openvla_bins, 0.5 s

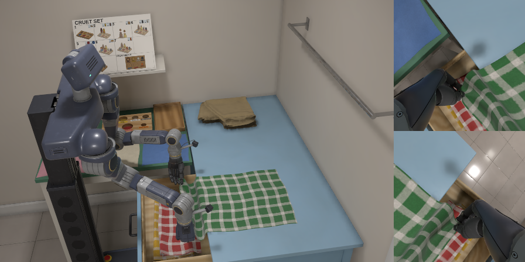R -35 430 1734, -6 19 98, 13 98 -18, 0, tips 16 42 124, 22 50 126, 5 45 125, -13 47 122, -28 49 109. L -77 252 1994, 13 98 -18, 6 -18 -98, 0, tips 17 -48 124, 23 -56 127, 4 -42 122, -13 -47 121, -28 -49 109. Base. Camera 2117, -4 -82 -57

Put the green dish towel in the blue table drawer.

129 128 125 128 128 128 157 124 71 145 130 172 137 127 165 133 128 154 128 127 155 128 128 125 128 128 128 128 149 124 185 145 130 86 136 127 93 133 128 103 129 127 102 128 128 128 128
